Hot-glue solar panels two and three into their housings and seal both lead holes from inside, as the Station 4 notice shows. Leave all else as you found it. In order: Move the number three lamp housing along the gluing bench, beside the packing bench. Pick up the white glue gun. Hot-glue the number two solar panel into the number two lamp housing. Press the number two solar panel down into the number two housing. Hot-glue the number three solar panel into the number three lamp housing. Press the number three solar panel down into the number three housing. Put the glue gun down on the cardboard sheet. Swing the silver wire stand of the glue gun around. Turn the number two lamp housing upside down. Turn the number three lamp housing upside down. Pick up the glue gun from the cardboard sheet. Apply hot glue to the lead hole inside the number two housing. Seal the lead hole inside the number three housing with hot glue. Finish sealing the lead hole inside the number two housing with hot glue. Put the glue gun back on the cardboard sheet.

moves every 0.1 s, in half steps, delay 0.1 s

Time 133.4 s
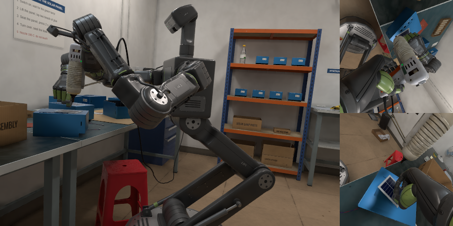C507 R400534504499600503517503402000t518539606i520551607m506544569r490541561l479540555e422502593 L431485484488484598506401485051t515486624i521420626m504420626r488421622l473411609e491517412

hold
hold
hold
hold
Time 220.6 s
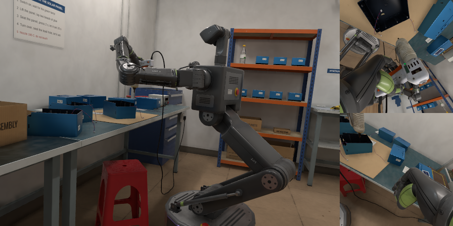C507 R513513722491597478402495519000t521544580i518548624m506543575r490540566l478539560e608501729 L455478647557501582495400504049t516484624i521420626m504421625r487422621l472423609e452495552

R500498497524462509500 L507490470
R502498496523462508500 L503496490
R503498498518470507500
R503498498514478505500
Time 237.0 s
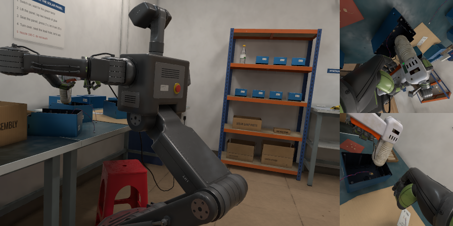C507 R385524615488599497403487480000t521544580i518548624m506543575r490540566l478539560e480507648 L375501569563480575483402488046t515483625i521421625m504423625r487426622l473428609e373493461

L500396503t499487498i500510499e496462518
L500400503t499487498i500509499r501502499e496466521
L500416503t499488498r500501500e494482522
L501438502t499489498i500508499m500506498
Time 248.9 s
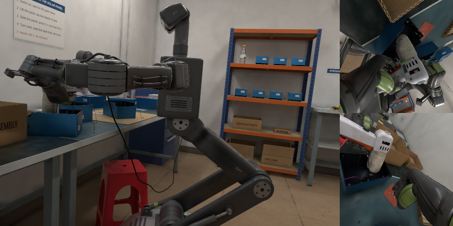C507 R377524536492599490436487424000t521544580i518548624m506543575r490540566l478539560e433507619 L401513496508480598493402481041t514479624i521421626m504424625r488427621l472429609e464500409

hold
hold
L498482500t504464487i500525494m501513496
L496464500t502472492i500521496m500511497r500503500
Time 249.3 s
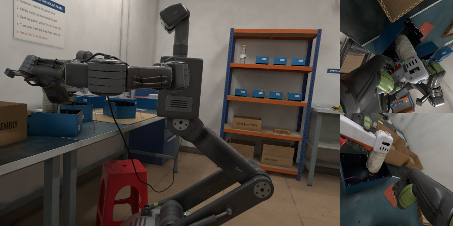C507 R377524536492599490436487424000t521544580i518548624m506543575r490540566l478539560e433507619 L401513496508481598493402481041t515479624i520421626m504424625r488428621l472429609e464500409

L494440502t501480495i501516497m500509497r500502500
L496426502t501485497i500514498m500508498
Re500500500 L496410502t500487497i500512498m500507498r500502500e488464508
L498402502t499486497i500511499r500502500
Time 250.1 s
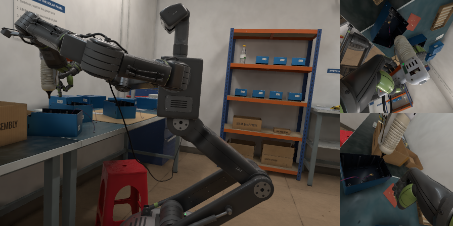C507 R377524536492599490436487424000t521544580i518548624m506543575r490540566l478539560e433507619 L399480495509481598493402482048t515485625i521421625m503423625r487425622l472429609e459489412

L500464502t499488499
Lt499488499r501501500
Li500508499
hold
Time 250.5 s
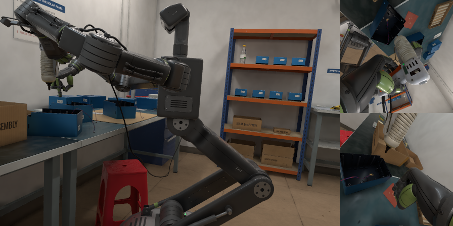C507 R377524536492599490436487424000t521544580i518548624m506543575r490540566l478539560e433507619 L398474495509481598493402482049t515486625i521421626m504422625r487423622l472429609e458486414

hold
Lt499488498
L504498502i500507499
hold
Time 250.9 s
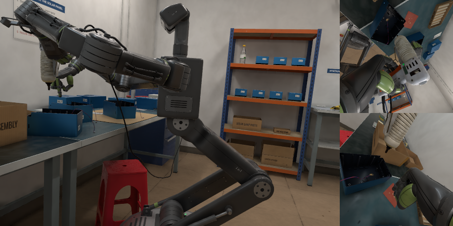C507 R377524536492599490436487424000t521544580i518548624m506543575r490540566l478539560e433507619 L398475495509481598493402481049t515486625i521421626m504422625r488423622l472429609e458486414

hold
hold
hold
hold
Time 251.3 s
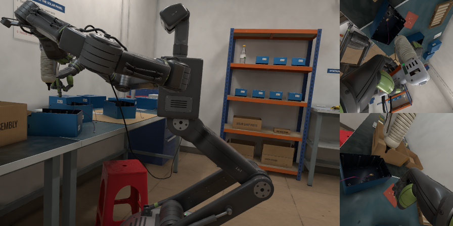C507 R377524536492599490436487424000t521544580i518548624m506543575r490540566l478539560e433507619 L398475495509481598493402481049t515486624i521421626m504422625r488423622l472429609e458486414

hold
hold
hold
hold
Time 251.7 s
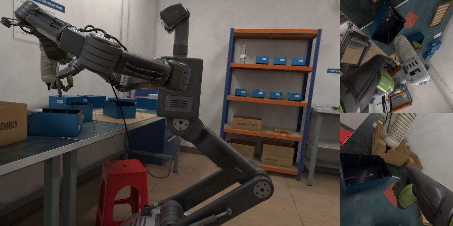C507 R377524536492599490436487424000t521544580i518548624m506543575r490540566l478539560e433507619 L398475495509481598493402481049t515486624i521421626m504422625r488423622l472429609e458486414

hold
hold
Lt500489499
hold
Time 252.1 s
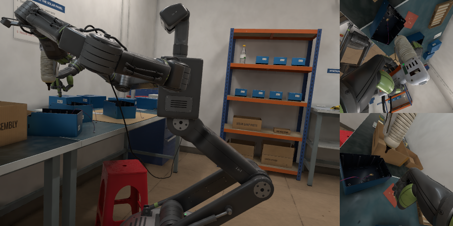C507 R377524536492599490436487424000t521544580i518548624m506543575r490540566l478539560e433507619 L398475495509481598493402481049t515486624i521421626m504422625r488423622l472429609e458486414

hold
hold
hold
hold
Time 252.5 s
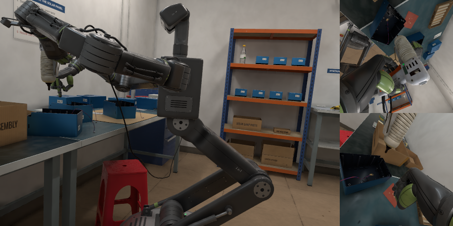C507 R377524536492599490436487424000t521544580i518548624m506543575r490540566l478539560e433507619 L398475495509481598493402481049t515486624i521421626m504422625r488423622l472429609e458486414

hold
B501500497
B503502488
B506503476
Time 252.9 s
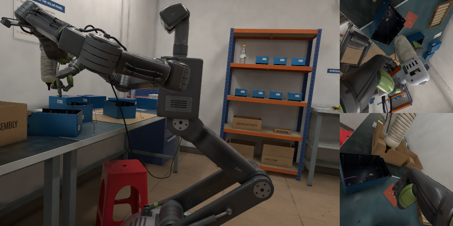C507 R377523537492599490436487424000t521544580i518548624m506543575r490540566l478539560e434507619 L398475496509481598493402481049t515486624i521421626m504422625r488423622l472429609e457486414

L500498502 B509505463
B512506452
B515507442
B517508433
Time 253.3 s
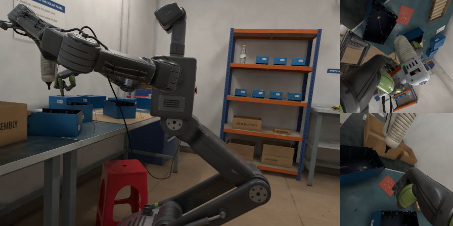C507 R374524551491599491427487432000t521544580i518548624m506543575r490540566l478539560e439507625 L390475508521481596491402482049t515486624i521421626m504422625r488423622l472429609e442486419

B519508427
B520509424
B520509424
B519509424
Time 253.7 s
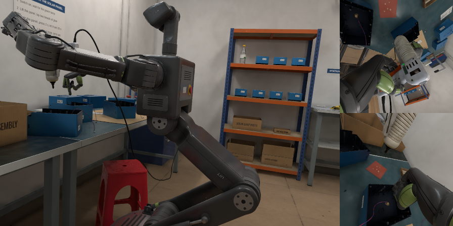C507 R374524578489599493414487450000t521544580i518548624m506543575r490540566l478539560e453507636 L380475532541481589487402485049t515486624i521421626m504422625r488423622l472429609e412486433

B518508427
B517508432
B515507441
B513506450
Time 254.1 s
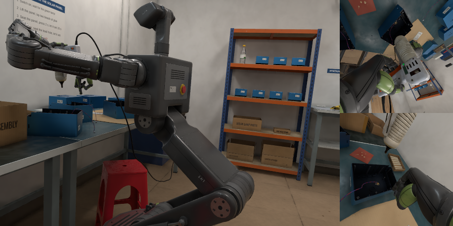C507 R379524603488599496406487469000t521544580i518548624m506543575r490540566l478539560e469507643 L376475558559481578484402488049t515486624i521421626m504422625r488423622l472429609e385486454

B510505460
B507503472
B504502485
hold
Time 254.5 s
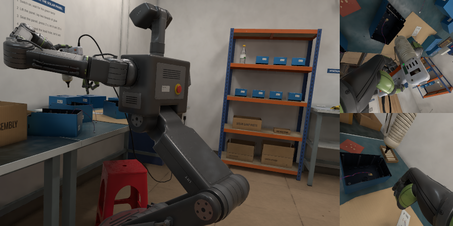C507 R384524616488599497403487479000t521544580i518548624m506543575r490540566l478539560e479507646 L375475571567481571483402489049t515486624i521421626m504422625r488423622l472429609e372486469

hold
Lt501488499
hold
hold
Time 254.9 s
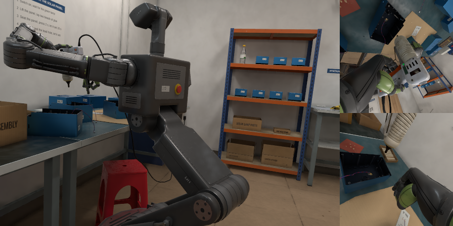C507 R384523616488599497403487479000t521544580i518548624m506543575r490540566l478539560e479507646 L375475570567481571483402489049t516486625i521421626m504422625r488423622l472429609e372486470

hold
hold
hold
R503498498 L498520501502500499500
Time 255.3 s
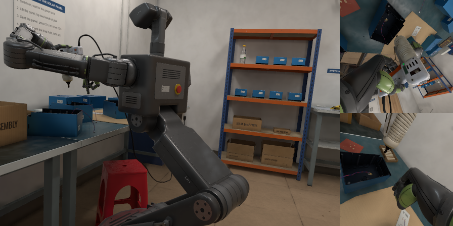C507 R384524616488599497403487479000t521544580i518548624m506543575r490540566l478539560e479507646 L375475571567481571483402490049t516486625i521421626m504422625r488423622l472429609e372486470

R505498496 L494546502502502496500
L496566501502502496500
L498570501
L502570499t498488499
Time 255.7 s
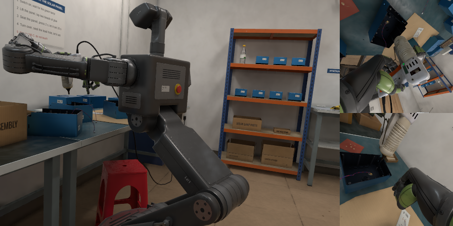C507 R384524615488599497403487479000t521544580i518548624m506543575r490540566l478539560e479507646 L374486571567479571481402489050t517486625i521421626m504422625r488423622l472429609e371490469

L503568500
L503566500e503520490
L503566500
L504558499
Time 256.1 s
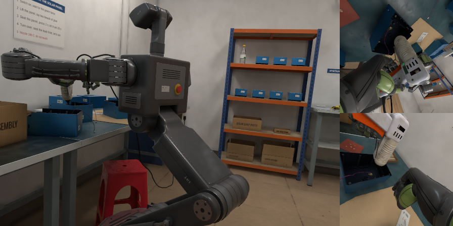C507 R384524615488599497403487479000t521544580i518548624m506543575r490540566l478539560e479508646 L374501571567478571481403488050t516486625i521421626m504422625r488423622l472429609e372496467

L504548499
L504528499
hold
L503496500
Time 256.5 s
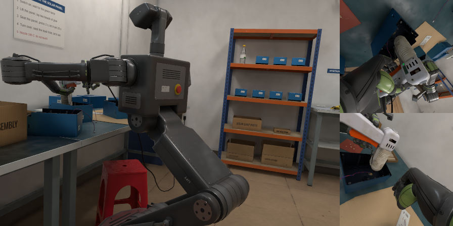C507 R384524615488599497403487479000t521544580i518548624m506543575r490540566l478539560e479508646 L374510571567478571481403488050t516486625i521421626m504422625r488423622l472429609e372500466

hold
hold
hold
hold
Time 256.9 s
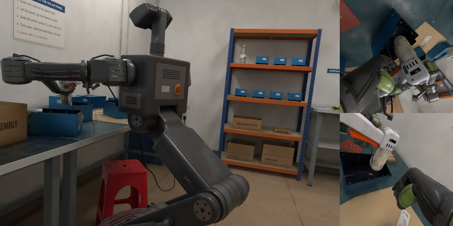C507 R384524615488599497403487479000t521544580i518548624m506543575r490540566l478539560e479508646 L374510571567478571481403488050t516486625i521421626m504422625r488423622l472429609e372500466

hold
hold
hold
hold
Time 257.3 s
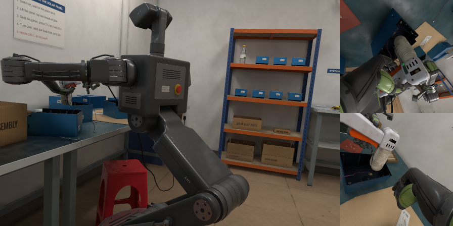C507 R384524615488599497403487479000t521544580i518548624m506543575r490540566l478539560e479508646 L374510571567478571481403489050t516486625i521421626m504422625r488423622l472429609e372500466

hold
hold
hold
Lt497488498
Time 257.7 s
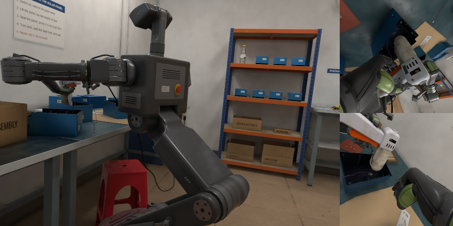C507 R384524615488599497403487479000t521544580i518548624m506543575r490540566l478539560e479508646 L374510571567478571481403489050t516486625i521421626m504422625r488423622l472429609e372500466

hold
L502500499
L501506494
L500510493
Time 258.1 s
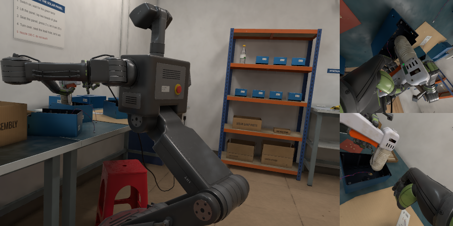C507 R384524615488599497403487479000t521544580i518548624m506543575r490540566l478539560e479508646 L374511571567478571481403489050t515486625i521421626m504422625r488423622l472429609e372500466

L501510494
L501508494
L502506496
L502504496
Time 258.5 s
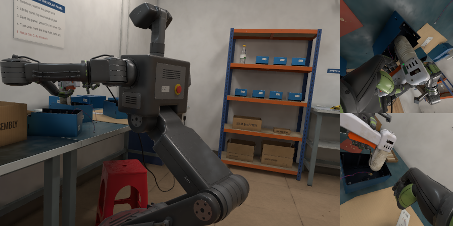C507 R384524615488599497403487479000t521544580i518548624m506543575r490540566l478539560e479508646 L373513569567478571481403488050t515486624i521421626m504422625r488423622l472429609e373501465

L502500499
hold
hold
Lt499488499r500502499
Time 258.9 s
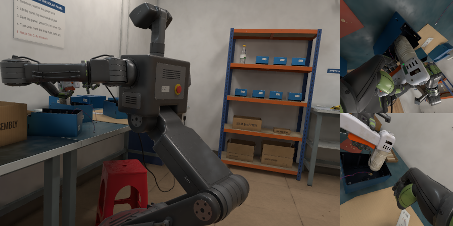C507 R384524615488599497403487479000t521544580i518548624m506543575r490540566l478539560e479508646 L373514569567478571481403488050t515486624i521421626m504422625r488423622l472429609e373502465

hold
L506494498t500478496i500513498m500509498r500503499
L511492494t502463490i499520496m500513496r500504499
L512490493t504453484i499526494m500516496r500506499
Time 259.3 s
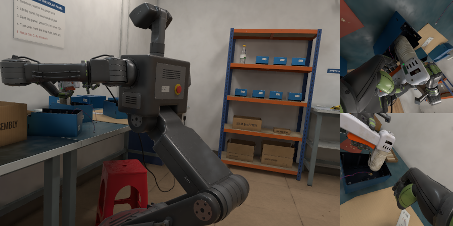C507 R384524615488599497403487479000t521544580i518548624m506543575r490540566l478539560e479508646 L374514569567478571481403489048t515485625i521421625m504422625r488423621l472429609e373502464

L509492496t504456484i499527493m500516495r500506499
L506494498i500529493m500516495r500505499
Lt503462485r500505500
hold
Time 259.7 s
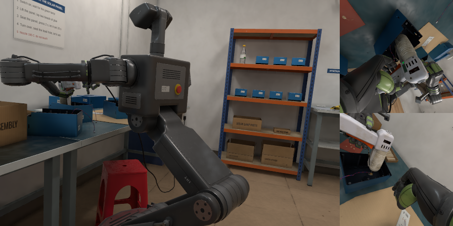C507 R384524615488599497403487479000t521544580i518548624m506543575r490540566l478539560e479508646 L375513568567478571481403488041t515479624i521421626m504424625r487427621l472429609e373501463

hold
L501480502t503464487i499525494m501513496r500505499
L498464504t502472492i499521496m501511497r500504499
L496442505t501480496i499516498m500509498r500503499
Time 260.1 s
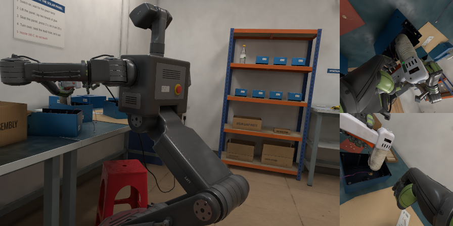C507 R384524615488599497403487479000t521544580i518548624m506543575r490540566l478539560e479508646 L374511568567478571481403489041t515479624i522421626m504424625r487428621l472429609e373501463

L495426504t500485497i499514498m500508498
L497408502t500487497i499512498m500507498r501502500e493466513
L500400503t500486497i500511499m500506498r501501500e495460516
L500396503502500499500t500487497i500509499e495462519
